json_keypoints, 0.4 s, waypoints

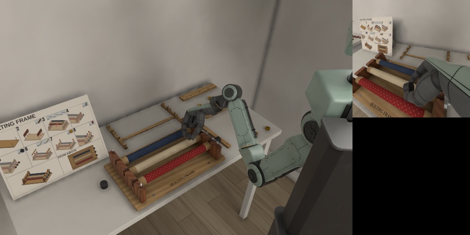R 403 384 963, -57 26 -78, 63 75 -21, 13, tips 19 33 148, 21 77 150, 8 54 76, -14 52 67. Base. Camera -602 395 1871, 77 4 -63, 8 -100 4
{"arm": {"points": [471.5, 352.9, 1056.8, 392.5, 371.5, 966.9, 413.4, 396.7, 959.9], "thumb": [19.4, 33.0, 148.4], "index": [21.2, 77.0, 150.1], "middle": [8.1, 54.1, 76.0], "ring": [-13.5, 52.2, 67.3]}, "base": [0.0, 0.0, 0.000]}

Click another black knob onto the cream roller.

{"arm": {"points": [593.5, 231.0, 1020.1, 505.8, 274.8, 950.1, 519.3, 288.6, 944.7], "thumb": [21.8, 49.1, 144.3], "index": [22.9, 60.5, 145.3], "middle": [8.1, 54.0, 76.2], "ring": [-13.5, 52.3, 67.3]}}
